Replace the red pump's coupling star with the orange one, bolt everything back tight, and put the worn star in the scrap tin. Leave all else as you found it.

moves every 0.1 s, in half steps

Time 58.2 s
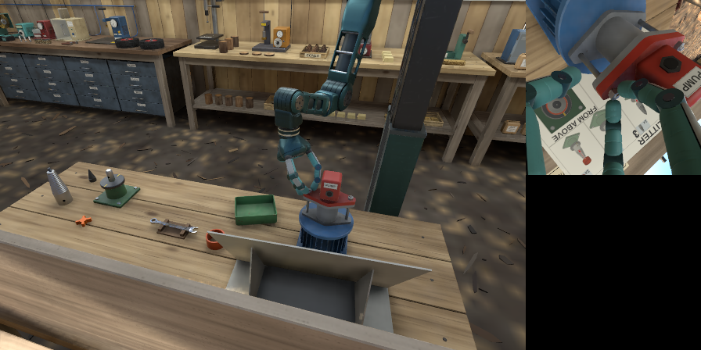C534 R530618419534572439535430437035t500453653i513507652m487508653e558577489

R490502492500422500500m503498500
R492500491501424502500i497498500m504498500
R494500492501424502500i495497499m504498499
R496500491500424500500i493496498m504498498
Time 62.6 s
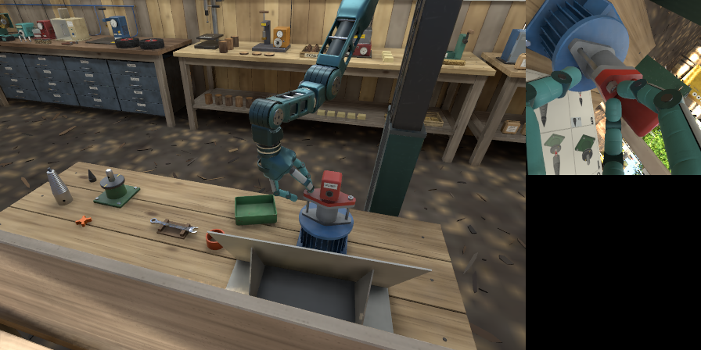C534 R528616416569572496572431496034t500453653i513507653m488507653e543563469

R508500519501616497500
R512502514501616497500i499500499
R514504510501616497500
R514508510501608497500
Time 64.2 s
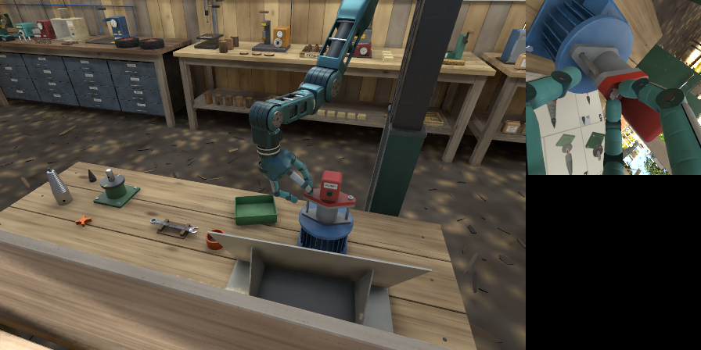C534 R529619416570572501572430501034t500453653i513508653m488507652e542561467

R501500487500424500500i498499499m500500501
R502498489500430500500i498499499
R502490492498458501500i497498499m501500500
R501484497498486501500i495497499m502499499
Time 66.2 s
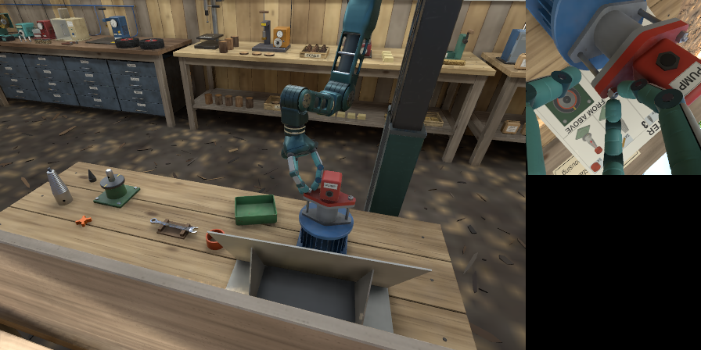C534 R530618419524572435526430433034t500453653i512507653m487508653e562579493

R490506492502440499500
R489502491502426499500i498499499m504498499
R490500492500424500500i497498498m505497498
R492500491500424500500i495497497m505497498
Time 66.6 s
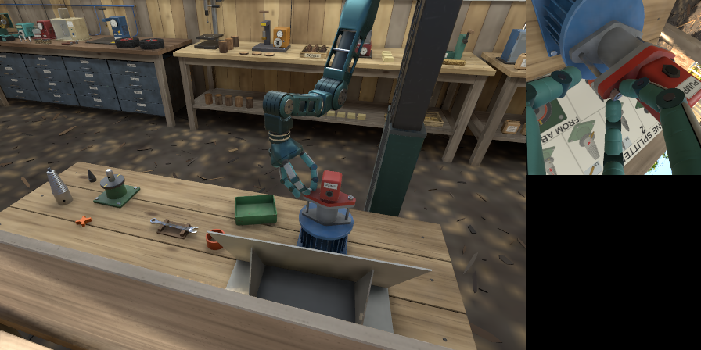C534 R529619418553571455554430453035t500453653i514508654m488507653e552574484

R494500492501424502500i493496496m505497498
R496500491499424503500i491495495
R498500489498424501500i490494494m504498498
R499500488500424500500i488493494
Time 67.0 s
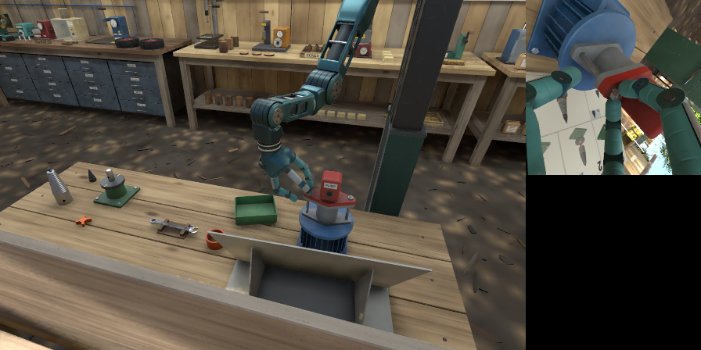C534 R529619417569572491571430490034t500453653i513508652m488507653e543564471

R499500488501424502500i487493494
R501500487498424501500
R502500489498430501500
R502490492498456501500
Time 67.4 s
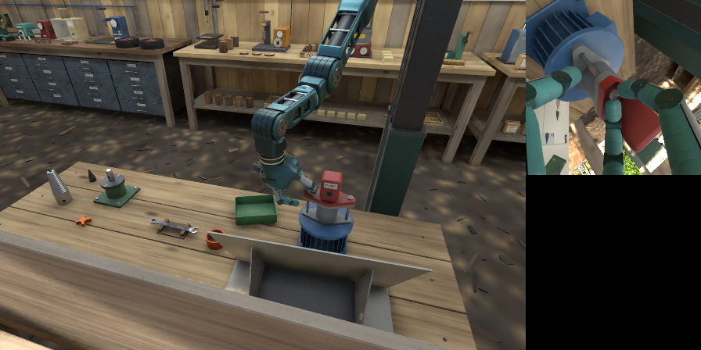C534 R529619416565571525567430526034t500453653i512507653m487507653e540551457

R499482496500492500500
R498488504500546500500i503501501m499500500
R498498516500592500500i509505504
R500500522500614500500i508505504
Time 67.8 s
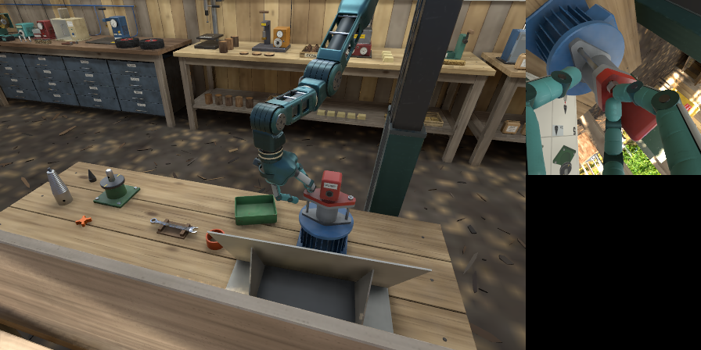C534 R528616415568572511571431512031t500453653i510506652m489506652e541558464

R503500522500618500500i503502501
R507500522502618499500
R511502517501618497500i499499499
R513504513499616498500
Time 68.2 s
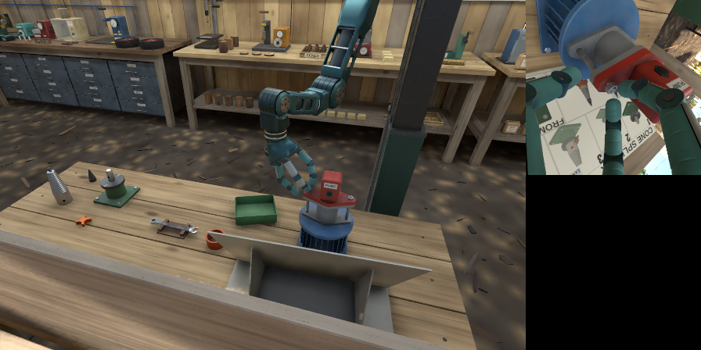C534 R529616418552572455555431453034t500453653i513507653m488507652e552574483

R514508510501606497500
R509512506501566497500
R502514503500520500500
R493510497500472500500
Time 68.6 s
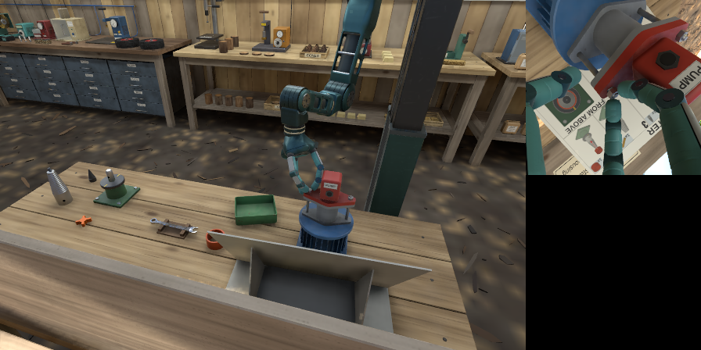C534 R530618419524572435526430433034t500453653i513507652m487507652e562579493

R489506495502438499500m501499500
R489502491502426499500i498499500m504498500
R490502492500424500500i497498500m505497499
R492500491500424500500i494497499m505497499
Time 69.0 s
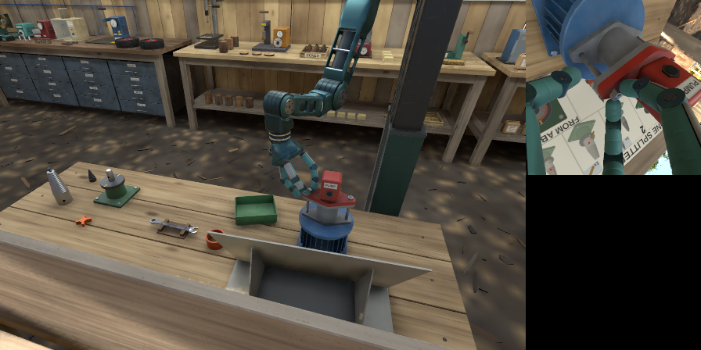C534 R529619418553572455554430453035t500453653i515509654m488507653e552574484

R494500492500424500500i492495497m505497498
R496500491501424502500i490494495m504498497
R498500489499424503500
R499502488498424501500
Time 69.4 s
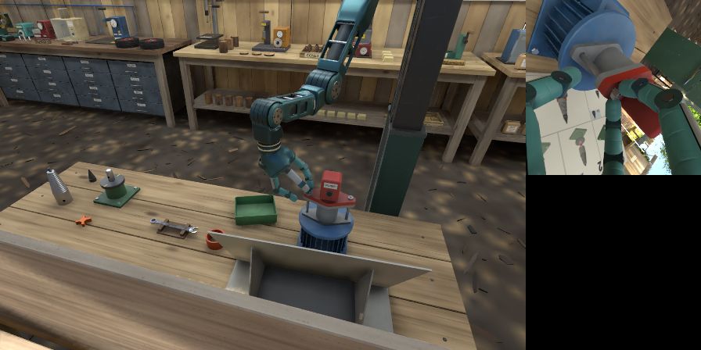C534 R528619417568572486570430485034t500453653i514508654m488507653e543564471

R499500488500424500500
R502500489501424502500i498499497m499500500
R502498489498430501500i497498496
R500490493498456501500i496497495
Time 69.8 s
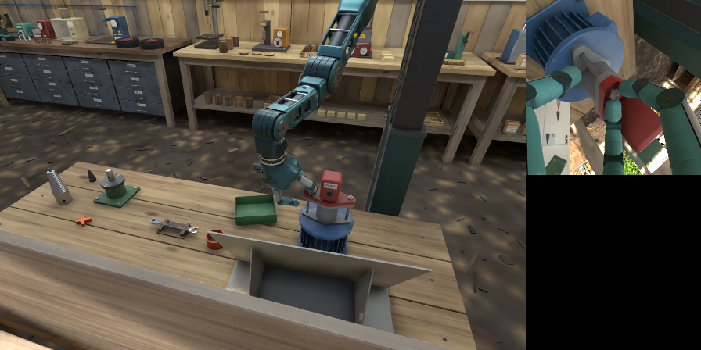C534 R529619415564572529565430529035t500453653i514508653m487507653e540551457

R501482497i494496496
R501486502i493496497
Ri500500502
Ri503502503
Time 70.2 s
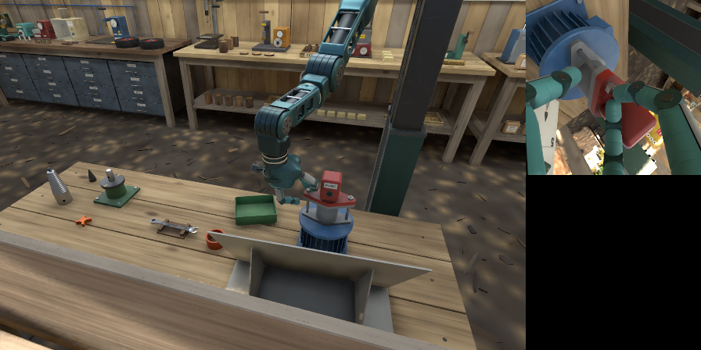C534 R529616415561572533564431534030t500453653i508504649m487507652e541550456

hold
R500500500500508500500
R497500507500546500500
R497500514500590500500i501501501
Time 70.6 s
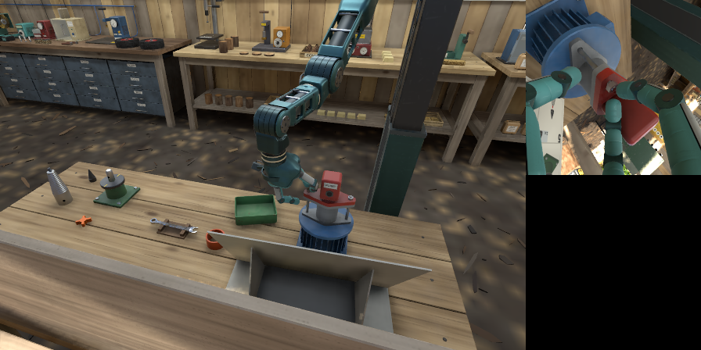C534 R529616415563572529566431530033t500453653i511506652m487507652e541554460

R499500520500612500500
R503500522499616498500
R506500520501614497500
R510502515501614497500
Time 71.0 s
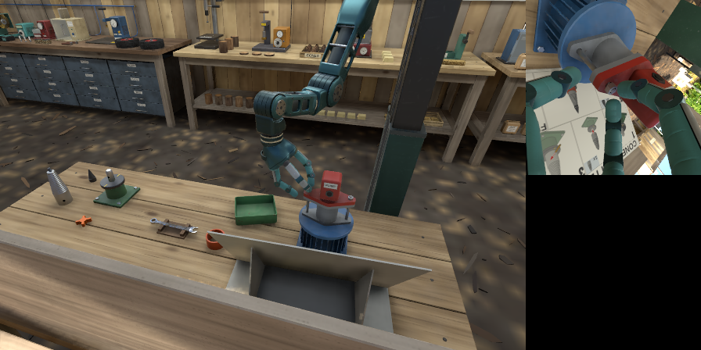C534 R529616418561572467564431466034t500453653i512507653m487507652e549571479

R514504510502614499500
R514508507502606499500
R508510504499566498500
R499514503499520498500
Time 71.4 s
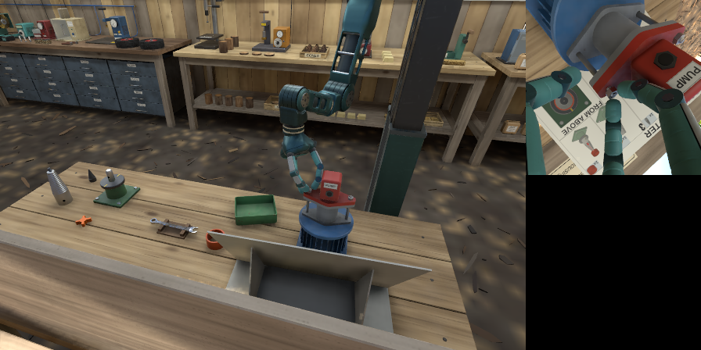C534 R530617419527572436528431433034t500453653i512507653m487507652e562579493

R492510496500472500500
R488506493502438499500m502499500
R489502491502426499500m505497499
R490500492500424500500i497499499m506497499
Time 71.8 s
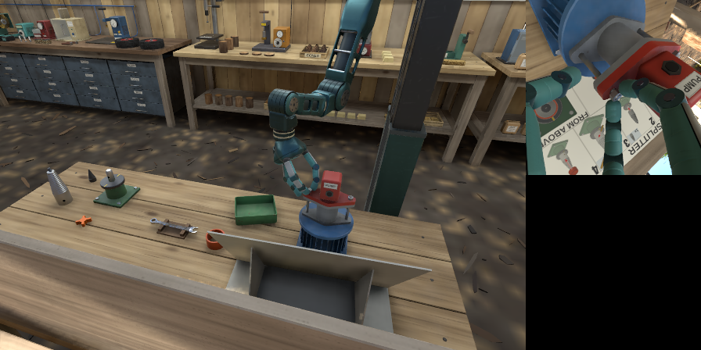C534 R529619418546572448547430446035t500453653i514508653m487507653e555576487

R492500491498424501500i495497498m506497498
R494500492500424500500i493496496
R498500489501424502500i491495495m504498497
R498500489499424503500i489494494
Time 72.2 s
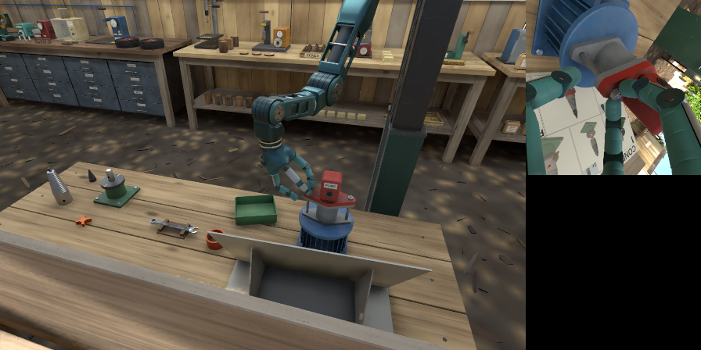C534 R529619417567571481569430480034t500453653i514508653m489507653e545566474

R498500489498424501500
R499500488500424500500
R501500487501424502500
R502498489499430503500i499499500m499500500
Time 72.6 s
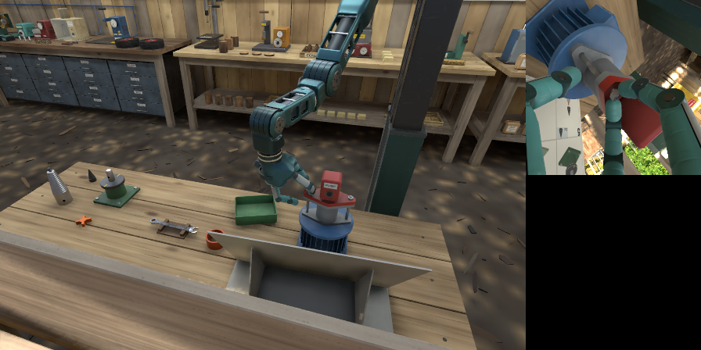C534 R529619416568571516570430516034t500453653i513508653m488507652e540554460

R500490493498456501500i498499500
R499482498500492500500i497498499
R498488508500546500500i495497498
R498496518500592500500i498499499m501500500
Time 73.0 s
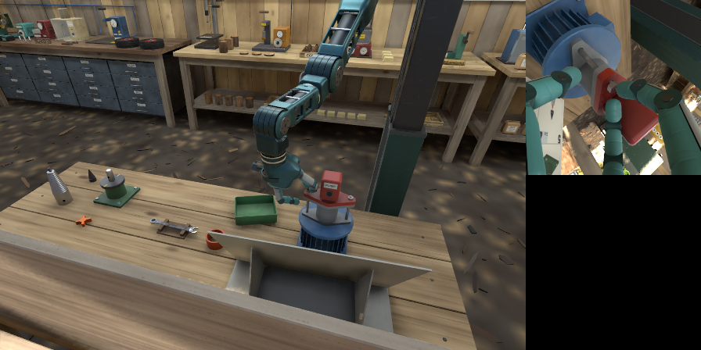C534 R528616415565572524568431525033t500453653i511506652m487507652e541553459

R500500522499612498500i501500500
R502500521499616498500
R508500519502616499500
R512502514502616499500i501501500
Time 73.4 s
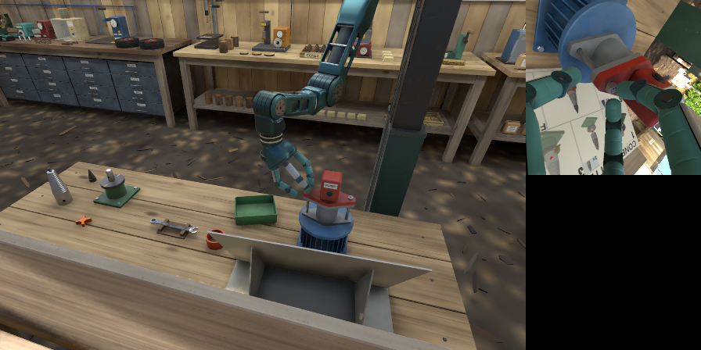C534 R529616417561572467564431466033t500453653i511506652m488507652e548571479

R513504513502616499500
R514508510499608498500
R509512506499566498500
R501514502501518497500
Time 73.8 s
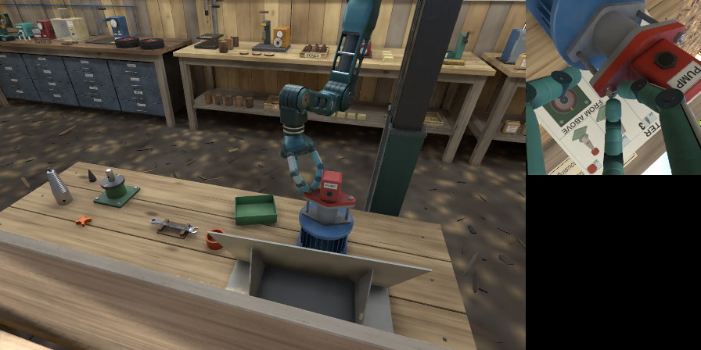C534 R530617419526572436528431434033t500453653i512507652m488507652e562579493

R493510497501472497500
R488506493502440499500
R487504492500424500500i499500501m503498499
R490502492500422500500i498499500m505497498
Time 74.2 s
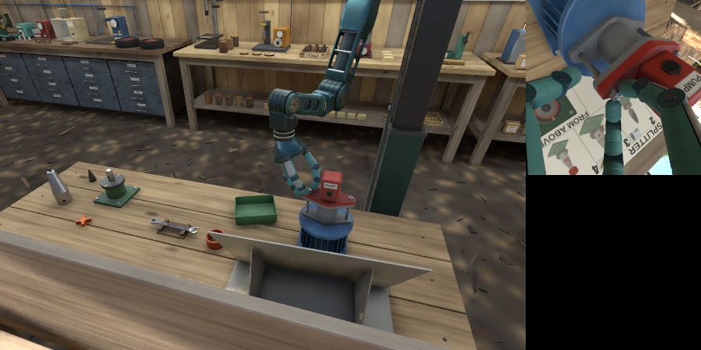C534 R529619418546572448547430446036t500453653i514508653m487507653e555576487

R492500491500424500500i495497499m505497498
R496498491501424502500i493496497m505497497
R498498489499424503500i491495496
R498500489498424501500i489494494m503498498
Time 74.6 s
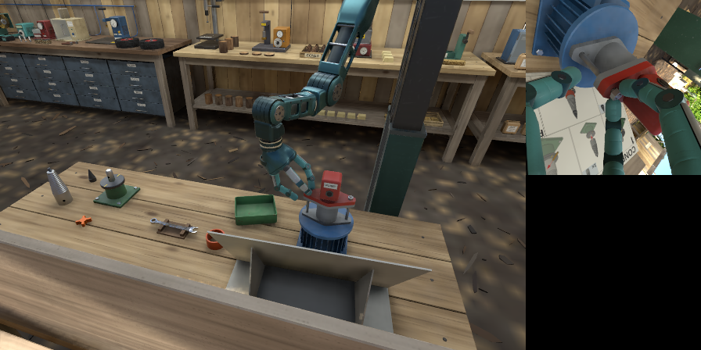C534 R529619417567572481569430480034t500453653i514508654m489507652e545567474

R498500489500424500500i488493492
R499500488501424502500m502499499
R501500487498426501500
R502498489498430501500
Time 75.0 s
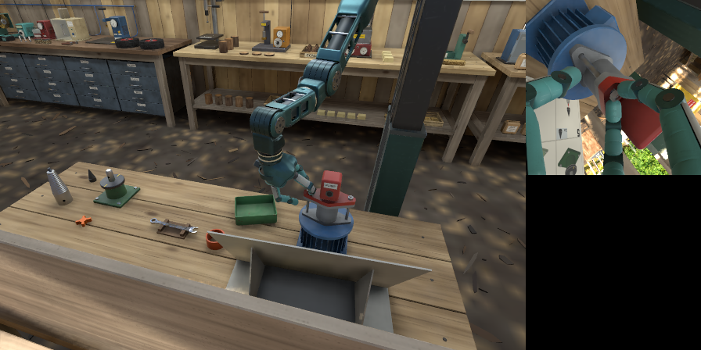C534 R529619416567571521568430521034t500453653i512507652m487508653e540554460

R502490492498456501500
R501482494
R501488497i503502502m501500500
R501496502i509505506
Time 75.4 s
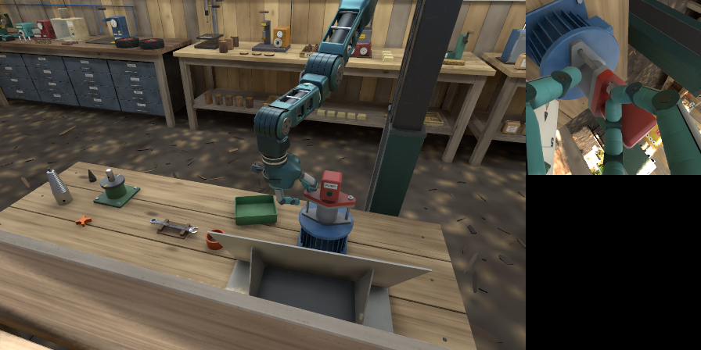C534 R529616415561572533563430534027t500453653i506503648m490506651e540550456

Ri508504505
Ri502501502
R501500502500508500500i499499499
R498500508500548500500
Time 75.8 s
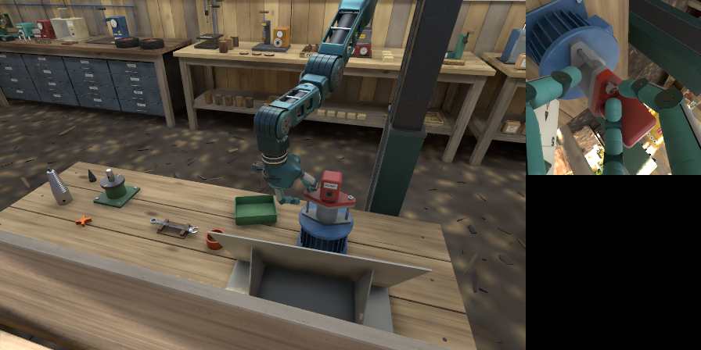C534 R529616415562572531564431533033t500453653i513508654m489507652e541551457

R496500515500590500500
R497500521500612500500
R503500522500614500500
R508500519501614497500
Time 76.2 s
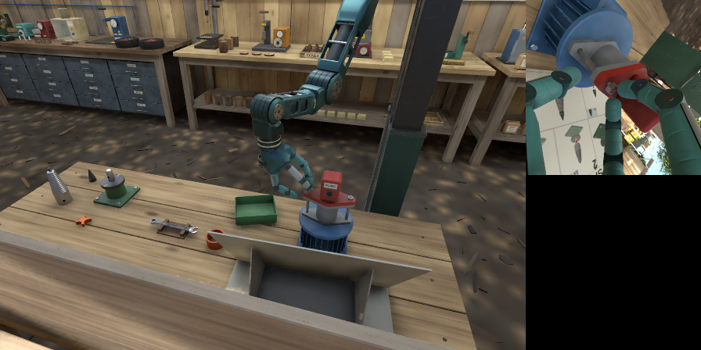C534 R528616417566572481570431481033t500453653i512507653m489507652e546567475

R512500514501614497500
R514504510502614499500
R513508508502606499500
R508510504499568498500
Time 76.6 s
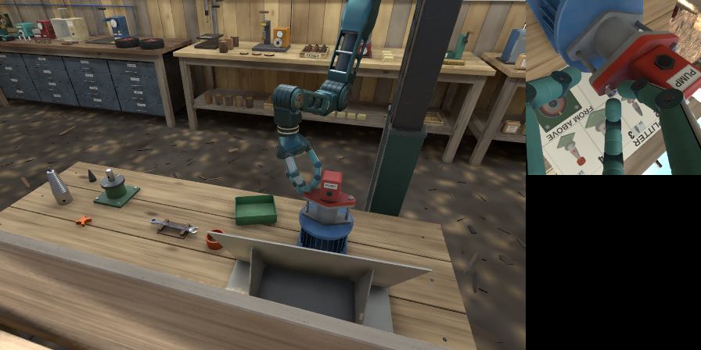C534 R530617419531572438532431435033t500453653i512507653m489507652e560579491

R500512500499520498500
R492510496500472500500m499500501
R488508493502438499500
R489504491502424499500i499499499m502499499
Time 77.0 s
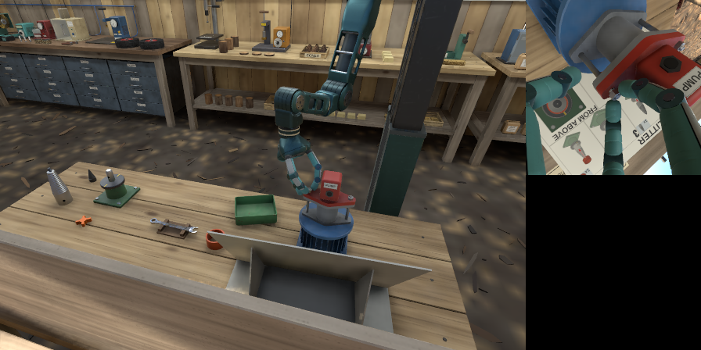C534 R530618418538572442539430440036t500453653i514508653m486508654e558577490

R492500491500424500500i497498499m504498498
R493500490500424500500i494497498m505497497
R494500492500424500500i493496497m505497497
R496498491499424503500i491495496m505497497
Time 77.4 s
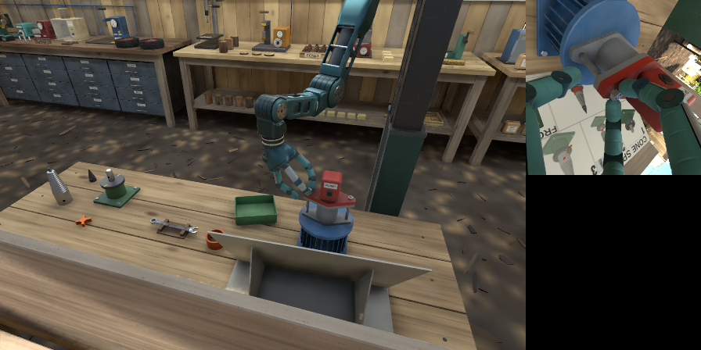C534 R529619417564571472565430470034t500453653i514508653m488507652e547569478

R496500491499424503500i490494494
R498500489500424500500i489494493
R499500488500424500500i488493492
R501500487498424501500
